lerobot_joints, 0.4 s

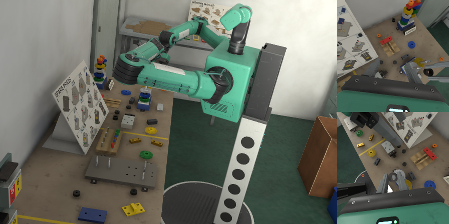R joints 99 42 -94 125 -82 53 0, 459 -21 1006, 6 57 -82, 99 -12 -1, 25. L joints 107 44 -96 132 -109 72 69, 512 101 1034, 52 -23 -82, -41 -91 0, 73. Torso joints 578. Base. Camera -195 1773 1771, 25 -85 -46, -92 -35 15
{"right_j1.pos": 99.5, "right_j2.pos": 42.4, "right_j3.pos": -93.8, "right_j4.pos": 125.5, "right_j5.pos": -82.3, "right_j6.pos": 52.9, "right_j7.pos": -0.4, "right_grip.pos": 23, "left_j1.pos": 107.2, "left_j2.pos": 44.4, "left_j3.pos": -96.0, "left_j4.pos": 131.8, "left_j5.pos": -109.3, "left_j6.pos": 71.6, "left_j7.pos": 68.8, "left_grip.pos": 66, "t1.pos": 578.1, "forward.pos": 0.0, "left.pos": 0.0, "turn_left.pos": 0.0}

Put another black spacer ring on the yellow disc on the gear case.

{"right_j1.pos": 97.6, "right_j2.pos": 47.4, "right_j3.pos": -93.4, "right_j4.pos": 121.4, "right_j5.pos": -77.7, "right_j6.pos": 54.7, "right_j7.pos": -11.2, "right_grip.pos": 0, "left_j1.pos": 107.2, "left_j2.pos": 44.5, "left_j3.pos": -96.0, "left_j4.pos": 131.9, "left_j5.pos": -109.3, "left_j6.pos": 71.6, "left_j7.pos": 68.8, "left_grip.pos": 66, "t1.pos": 578.1, "forward.pos": 0.1, "left.pos": -0.1, "turn_left.pos": 0.0}
